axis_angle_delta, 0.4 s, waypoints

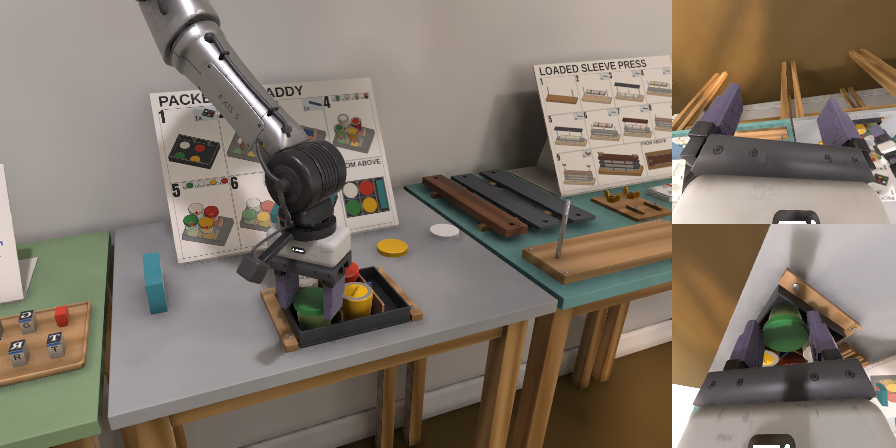R 194 -293 857, 0 0 -100, -43 -90 0, 54. L 440 178 1056, 0 0 -100, 0 -100 0, 94. Base. Camera 760 -262 1231, -91 1 -42, 1 100 -1

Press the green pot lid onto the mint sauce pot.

right position: 0.0 0.0 0.0; rotation: -0.32 -0.90 -0.28 0.2; gripper: 6.9
left position: 0.0 0.0 0.1
base: 0.0 0.0 0.0
